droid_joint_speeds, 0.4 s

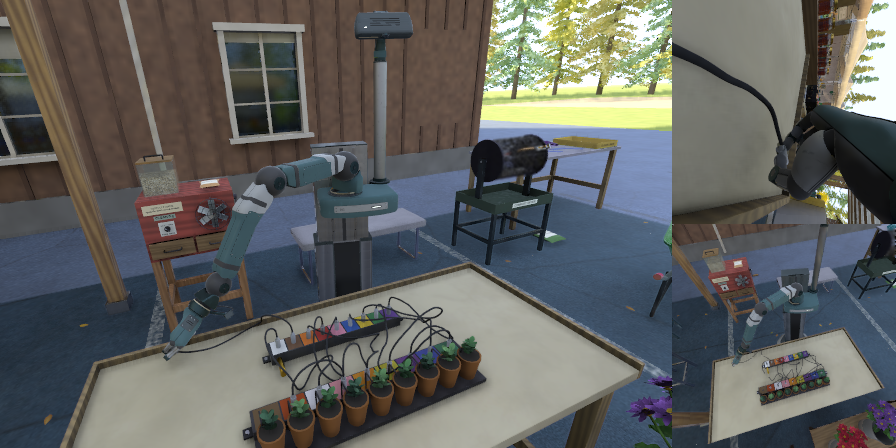R joints 52 82 64 -22 -54, 506 -600 36, -10 -67 -74, 98 -20 5, 3, tips 18 34 107, 18 58 107, 6 45 63. Torso joints 792. Base. Camera 1317 -181 712, -93 10 -37, 13 99 -5

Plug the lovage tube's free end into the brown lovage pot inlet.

[-0.05, -0.52, 0.61, -0.14, 1.23, 1.00, -0.001, -0.005, 0.004, -0.003, 0.006, 0.004, 0.000, 0.001, -0.004, 0.000, 0.000, 0.000, 0.000]
